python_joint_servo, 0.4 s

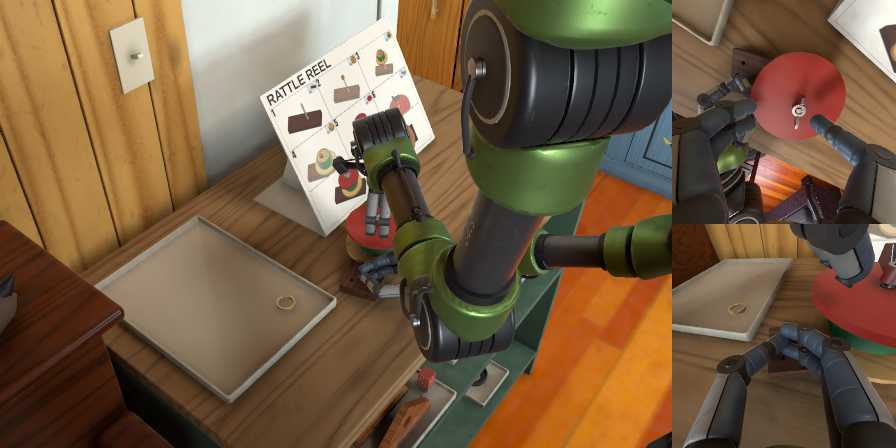R joints -28 4 56 93 -51 -13, 496 127 40, 72 60 -35, 64 -77 1, 0, tips 0 -3 144, 12 5 146, -12 4 144. L joints -14 7 92 16 -62 155, 549 76 115, 0 0 -100, 81 -59 0, 57, tips 0 37 138, 12 -36 140, -12 -38 142. Torso joints 800. Base. Camera -257 569 941, 67 -33 -67, -44 -90 0
right.servo_j([-0.492, 0.068, 0.983, 1.628, -0.887, -0.220])
right.gripper.move(0.000)
right.move_thumb(0.000, -0.003, 0.144)
right.move_index(0.012, 0.005, 0.146)
right.move_middle(-0.012, 0.004, 0.144)
left.servo_j([-0.241, 0.114, 1.607, 0.280, -1.076, 2.708])
left.gripper.move(0.057)
left.move_thumb(0.000, 0.037, 0.138)
left.move_index(0.012, -0.036, 0.140)
left.move_middle(-0.012, -0.038, 0.142)
torso.move(0.800)
base.move(0.000, 0.000, 0.000)

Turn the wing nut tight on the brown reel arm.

right.servo_j([-0.494, 0.084, 0.936, 1.637, -0.886, -0.230])
right.move_thumb(0.000, -0.002, 0.144)
right.move_index(0.012, 0.003, 0.146)
right.move_middle(-0.012, 0.003, 0.146)
left.servo_j([-0.251, 0.022, 1.718, 0.272, -1.093, 2.724])
left.gripper.move(0.075)
left.move_thumb(0.000, 0.047, 0.145)
left.move_index(0.012, -0.045, 0.147)
left.move_middle(-0.012, -0.046, 0.147)
torso.move(0.799)
